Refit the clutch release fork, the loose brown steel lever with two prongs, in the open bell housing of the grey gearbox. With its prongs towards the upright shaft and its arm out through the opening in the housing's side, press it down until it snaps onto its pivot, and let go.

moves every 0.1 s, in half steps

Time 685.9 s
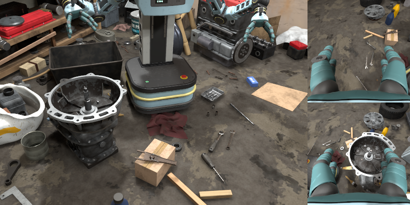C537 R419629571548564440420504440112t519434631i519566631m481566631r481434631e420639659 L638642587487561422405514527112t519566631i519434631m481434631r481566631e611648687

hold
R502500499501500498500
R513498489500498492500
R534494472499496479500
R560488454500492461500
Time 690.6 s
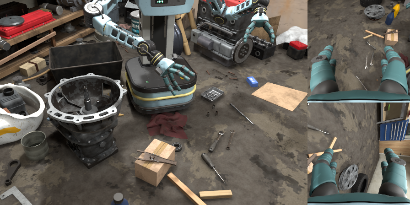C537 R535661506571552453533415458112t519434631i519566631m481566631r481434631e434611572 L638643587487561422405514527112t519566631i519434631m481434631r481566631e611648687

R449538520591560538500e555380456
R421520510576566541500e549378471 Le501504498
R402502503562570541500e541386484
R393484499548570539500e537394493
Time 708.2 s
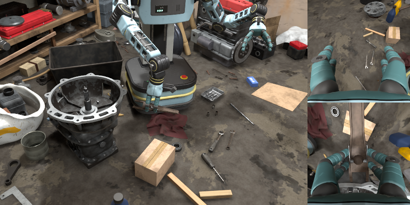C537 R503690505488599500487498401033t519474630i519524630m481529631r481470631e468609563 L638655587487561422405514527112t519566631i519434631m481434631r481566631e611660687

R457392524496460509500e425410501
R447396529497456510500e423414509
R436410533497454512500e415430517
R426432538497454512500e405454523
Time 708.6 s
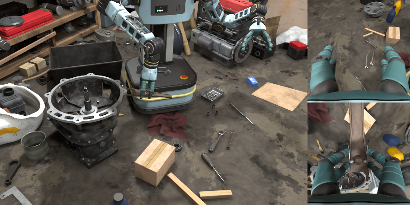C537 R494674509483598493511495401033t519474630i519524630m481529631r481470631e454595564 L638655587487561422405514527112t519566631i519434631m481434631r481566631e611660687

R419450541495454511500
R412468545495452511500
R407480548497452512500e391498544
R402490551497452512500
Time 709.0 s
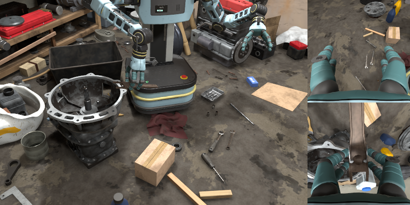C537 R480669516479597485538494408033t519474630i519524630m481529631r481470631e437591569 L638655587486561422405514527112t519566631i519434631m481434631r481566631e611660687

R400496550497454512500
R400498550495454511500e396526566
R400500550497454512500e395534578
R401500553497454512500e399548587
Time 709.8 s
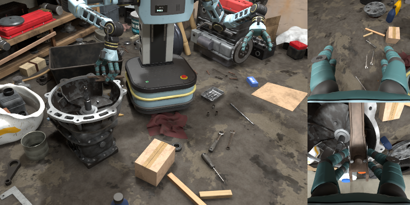C537 R447669532480593468580496440033t519474630i519524630m481529631r481470631e404602597 L638655587487561422405514527112t519566631i519434631m481434631r481566631e611660687

R430498538497468510500
R449498528498476508500
R464498519498484506500
hold
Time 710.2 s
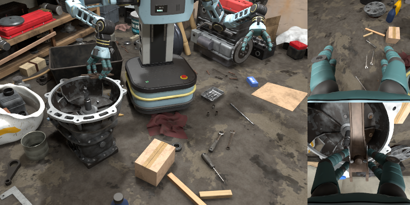C537 R439669536481591464588499452033t519474630i519524630m481529631r481470631e398608611 L638655587487561422405514527112t519566631i519434631m481434631r481566631e611660687

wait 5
R499496502
hold
hold
hold
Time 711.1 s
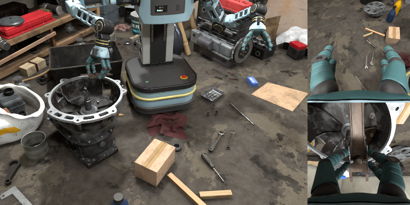C537 R438669536481591464588499452033t519474630i519524630m481529631r481470631e397609612 L638655587487561422405514527112t519566631i519434631m481434631r481566631e611659687

R492502508498498501500
R479508517495498503500
R463518530490498506500
R455526536486498507500
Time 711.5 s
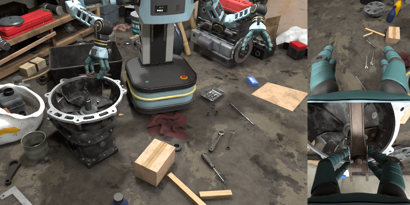C537 R435671538480590462588499453033t519474630i519524630m481529631r481470631e396610616 L638655587487561422405514527112t519566631i519434631m481434631r481566631e611659687

R458544534486500507500
R466558528488500505500
R480572522
R492576516e499484487
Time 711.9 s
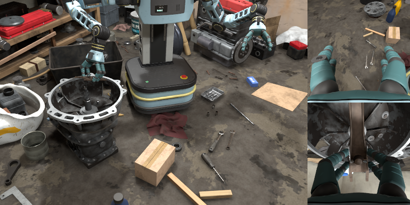C537 R429678542478587456588499453033t519474630i519524630m481529631r481470631e395612625 L638655587487561422405514527112t519566631i519434631m481434631r481566631e611659687

R504574518502500499500e502480469 L499500502
R511566521507500496500
R516556527510500492500
R515546529515500491500
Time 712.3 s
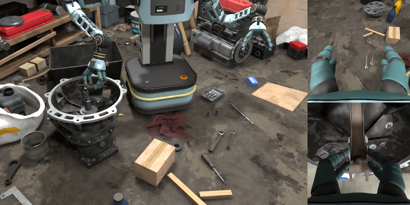C537 R430691546479588457588499453033t519474630i519524630m481529631r481470631e396610620 L638655587487561422405514527112t519566631i519434631m481434631r481566631e611660687

R512540524519500491500
R509536519524500488500
R505536512529500485500
R502534507531500483500
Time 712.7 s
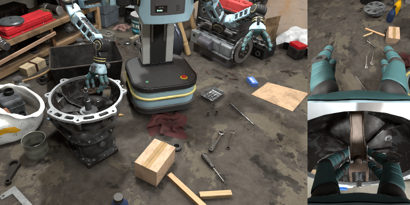C537 R432699549484594469588499453033t519474630i519524630m481529631r481470631e396610616 L638655587487561422405514527112t519566631i519434631m481434631r481566631e611660687

R501530502531500483500
R502524501527500484500
R502518501522500487500
R502514501515500491500
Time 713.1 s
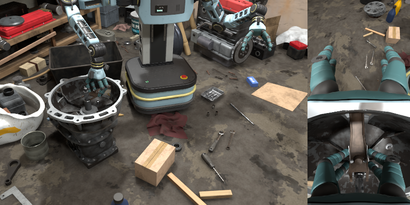C537 R432704550493599484588499453033t519474630i519524630m481529631r481470631e398609611 L637655587487561422405514527112t519566631i519434631m481434631r481566631e611660687

R500508500510500494500
hold
R499498502
hold
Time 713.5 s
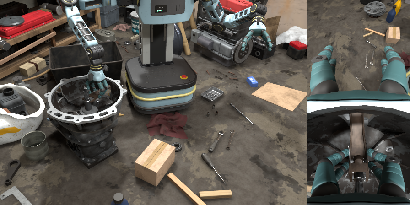C537 R432705550495599489588499453033t519474630i519524630m481529631r481470631e398609609 L637655587487561422405514527112t519566631i519434631m481434631r481566631e611660687

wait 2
R500506500504500499500
R498514499509500496500
R498522499514500495500
R499522498514500493500
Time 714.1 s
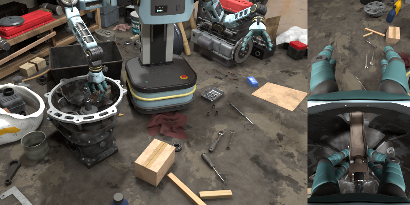C537 R432707550496600492588499453033t519474630i519524630m481529631r481470631e399610607 L638655587487561422405514527112t519566631i519434631m481434631r481566631e611660687

R501520498512500495500
R501518498510500494500
R500518500
R500516500
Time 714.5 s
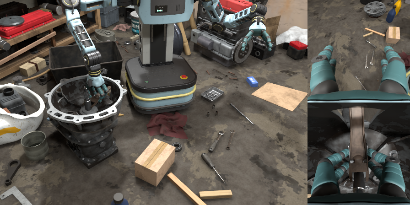C537 R432711550500600499588500453033t519474630i519524630m481529631r481470631e401610603 L637655587487561422405514527112t519566631i519434631m481434631r481566631e611660687

R500514500
R502512501
R499508502
hold
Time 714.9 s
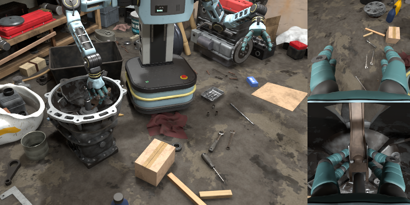C537 R432714550500600499588500453033t519474630i519524630m481529631r481470631e402611601 L637655587487561422405514527112t519566631i519434631m481434631r481566631e611660687

hold
Ri500487497
Rm500479494
Rr500521494
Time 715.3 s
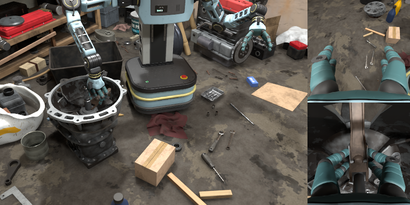C537 R432714550500600499588500453034t519474630i519524630m481529631r481470631e402611601 L638655587487561422405514527112t519566631i519434631m481434631r481566631e611660687

R500500500t500503499i500493498m500489498r500511498
Rt500499500i500500499m500499500r500499500
Rt500498500i500502500m500502500r500498500
R499498502t500497500i500503500m500503500r500497500
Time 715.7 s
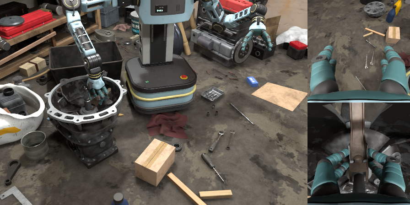C537 R432715550500600499588500453037t519473630i519525630m481531631r481468631e402611600 L638655587487561422405514527112t519566631i519434631m481434631r481566631e611660687

hold
Rr500499500
Rt500499500i500501500m500501500r500501500
R500496500
R501492498
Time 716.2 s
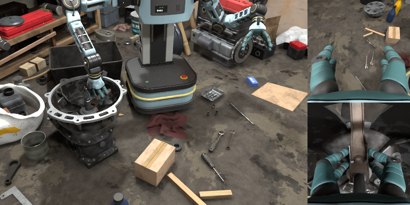C537 R432714550500600499588500453041t519470630i519527630m481533631r481467631e402611601 L638655587487561422405514527112t519566631i519434631m481434631r481566631e611660687

R499486496502500501500
R499482496t500499501i500503501m500498500r500502500
R499478498
R500480500t500502501i500500501m500495500r500505500
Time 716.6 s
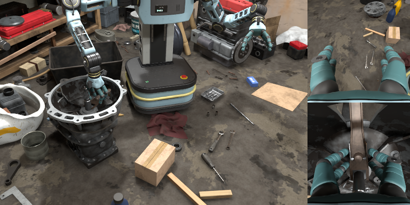C537 R432712549500600500588500453043t519469631i519529631m481532631r481468631e402610601 L638655587487561422405514527112t519566631i519434631m481434631r481566631e611660687

R500484500t500501500i500498500m500498500r500502500
Rt500506499i500490498m500491499r500509499
Rt500503499i500496499m500496499r500504499
Rt500508499i500489498m500488498r500512498
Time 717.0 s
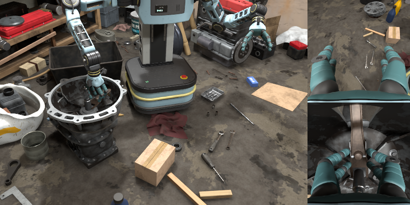C537 R432710549500600500588500453034t519474630i519524630m481526630r481474630e401610602 L638655587487561422405514527112t519566631i519434631m481434631r481566631e611660687

Rt500499501i500502501m500501501r500499501
Rt500502500i500496500m500496500r500504500
Rt500502501i500501501m500500501r500500501
Rt500504499i500495499m500495499r500505499
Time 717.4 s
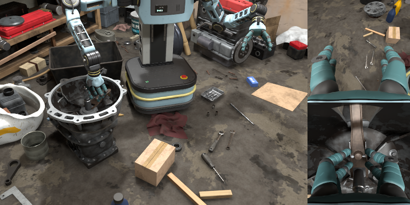C537 R432710549500600500588500453029t519476631i519521630m481523631r481478630e401610602 L638655587487561422405514527112t519566631i519434631m481434631r481566631e611660687

Rt500502501i500501501m500499501r500500501
Rt500504499i500493499m500493499r500507499
Rt500503501i500499501m500498501r500501501
Rt500504499i500495499m500495499r500506499
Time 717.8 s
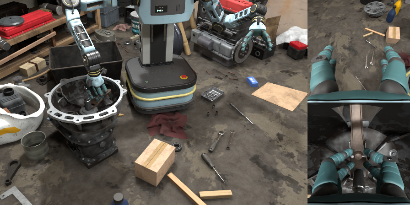C537 R432710549500600500588500453023t519480631i519518630m481519631r481481630e401610602 L638655587487561422405514527112t519566631i519434631m481434631r481566631e611660687

Rt500503501i500499501m500498501r500502501
R499500502t500502499i500497499m500496499r500504499
R499502502t500506498i500491497m500490497r500509497
R499506502t500501500i500499500m500498500r500502500
